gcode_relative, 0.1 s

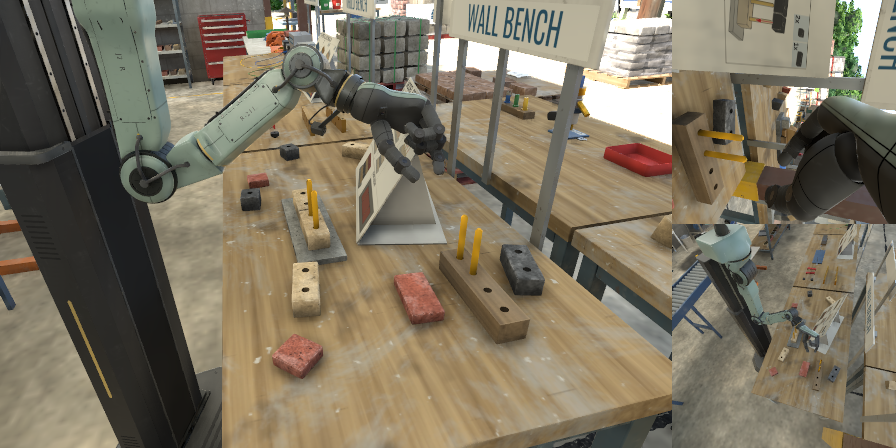R 547 -19 1082, 46 -65 -61, 84 53 7, 15, tips 19 32 149, 20 80 151, 8 52 90, -13 49 79. Base. Camera 512 -701 1359, -15 86 -49, 99 15 -4

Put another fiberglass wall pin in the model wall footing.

G91 G1 X16.6 Y-5.5 Z-10.2 A-0.1 B0.1 C0.2 S15.1
